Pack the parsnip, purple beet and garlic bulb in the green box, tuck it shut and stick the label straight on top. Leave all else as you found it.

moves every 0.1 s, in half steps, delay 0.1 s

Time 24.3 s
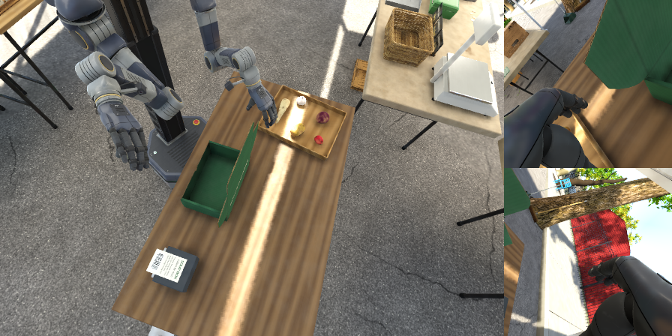C563 R432644328496568427577456455096t515488623i521606624m504606625r487607622l472604602e434684407 L520710417500600500428500569096t515512623i521394624m504394625r487393622l472396602e472705490

R522484479481488519500e432530458
R526498484485486518500e428528462
R527510486491484515500e424524464
R524518485496482512500e424518467
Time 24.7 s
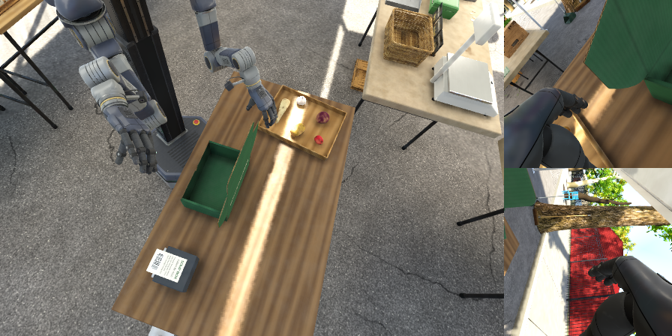C563 R437641322494557418587463468096t515488623i521606624m504606625r487607622l472604602e419690397 L520710417500600500428500569096t515512623i521394624m504394625r487393622l472396602e472705490

R520524487502482508500e425512466
R514526489508482502500e426504468
R507524489512482497500e427500470
R498522489515484493500e427496472
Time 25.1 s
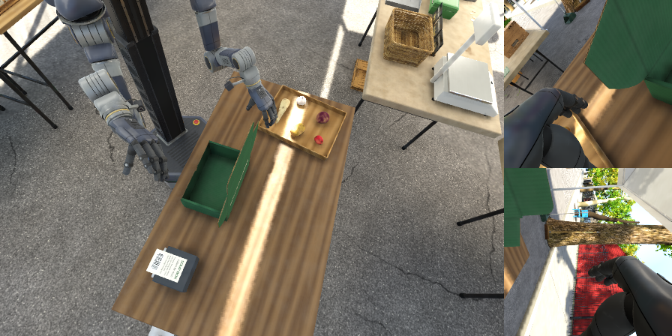C563 R442647319502560420592468479096t515488623i521606624m504606625r487607622l472604602e403692390 L520710416500600500428500569096t515512623i521394624m504394625r487393622l472396602e472705490

R490524492518488491500e426494475
R484526493521490492500e425490481
R479530496524490493500e423488486
R472534501528492492500e425488492
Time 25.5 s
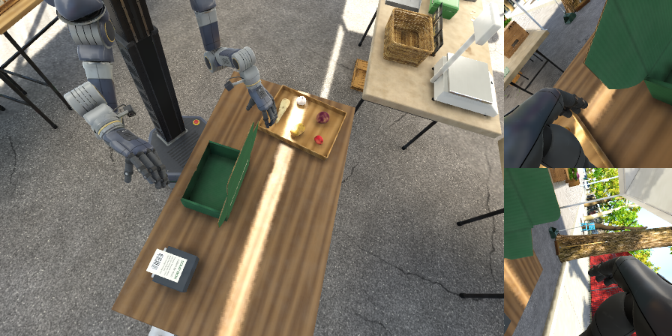C563 R440653317513571430592466482096t515488623i521606624m504606625r487607622l472604602e386691384 L520710416500600500428500569096t515512623i521394624m504394625r487393622l472396602e472705490

R466538502530496491500e426490498
R463538504530498491500e428490505
R461538505531500490500e433490509
R459538509531500490500e436490514
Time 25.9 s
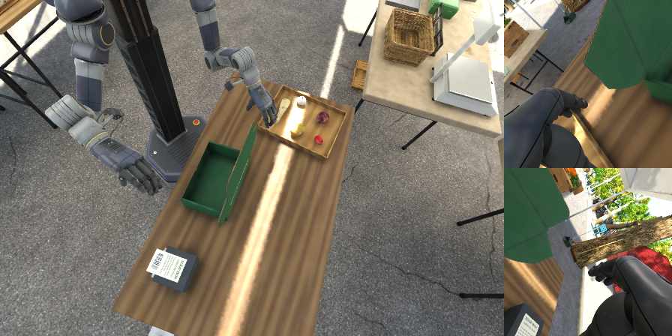C563 R433663318520583448590464477096t515488623i521606624m504606625r487607622l472604602e369689384 L520710416500600500428500569096t515512623i521394624m504394625r487393622l472396602e472705490

R457538510531502490500e438490517
R456534513531504490500e443490518
R457532515530506491500e447490521
R459530513529506489500e453490522
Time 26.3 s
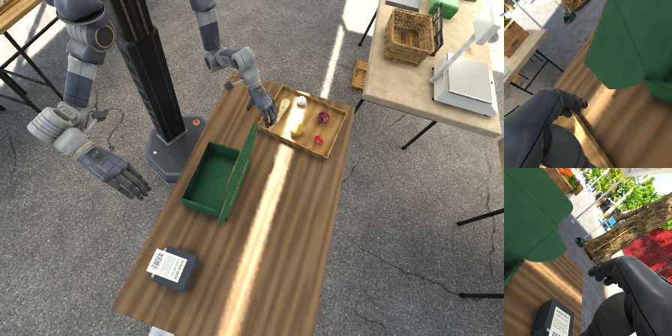C563 R423672321526591469587463466096t515488623i521606624m504606625r487607622l472604602e356686389 L520710416500600500428500569096t515512623i521394624m504394625r487393622l472396602e473705490

R460526515527506490500e458490523
R462522514524508490500e463492523
R466518514521508492500e469492522
R472514512519506493500e474492518
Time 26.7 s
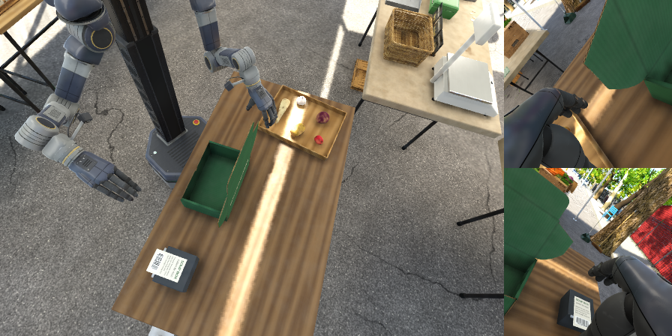C563 R415678324533593485582464454096t515488623i521606624m504606625r487607622l472604602e346685394 L520710416500600500428500569096t515512623i521394624m504394625r487393622l472396602e473705490

R477512512516506492500e477492516
R479510511515506493500e481496514
R482508509511504495500e486496511
R488504507507502496500e491496508
